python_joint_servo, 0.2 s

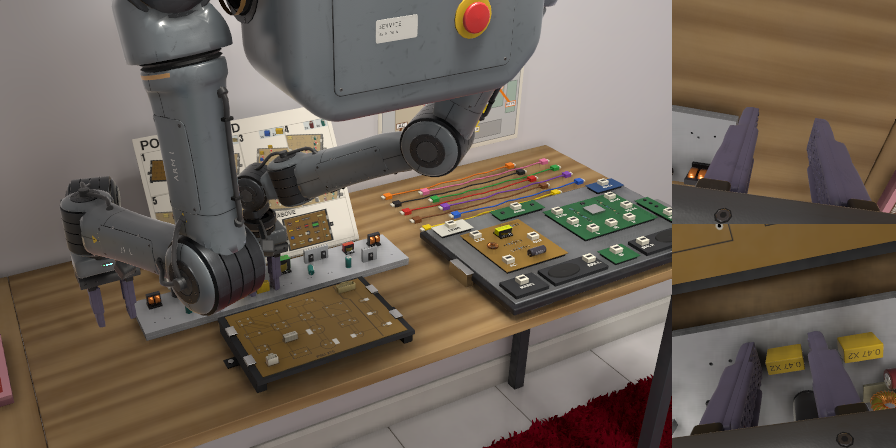R joints 14 -9 -38 55 -7 -72 46, 403 35 15, 0 0 -100, 0 100 0, 38. L joints -13 -4 21 102 -36 -87 15, 329 320 93, 0 0 -100, 0 100 0, 40. Torso joints 656. Base. Camera -787 451 840, 79 -38 -49, -45 -89 -2
right.servo_j([0.252, -0.151, -0.660, 0.961, -0.127, -1.251, 0.797])
right.gripper.move(0.038)
left.servo_j([-0.231, -0.062, 0.367, 1.773, -0.622, -1.526, 0.256])
left.gripper.move(0.040)
torso.move(0.656)
base.move(0.000, 0.000, 0.000)

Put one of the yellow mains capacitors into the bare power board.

right.servo_j([0.253, -0.152, -0.660, 0.959, -0.126, -1.248, 0.796])
right.gripper.move(0.000)
